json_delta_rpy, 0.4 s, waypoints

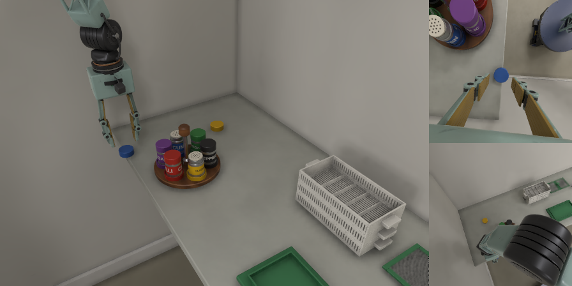R 614 415 67, 0 -1 -100, -100 7 0, 67. Camera 406 -578 694, 40 72 -57, 86 -50 -3

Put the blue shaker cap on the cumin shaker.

{"arm": {"position": {"x": -1.4, "y": -0.9, "z": -33.0}, "rotation": {"roll": 0.2, "pitch": -0.1, "yaw": 0.0}}}
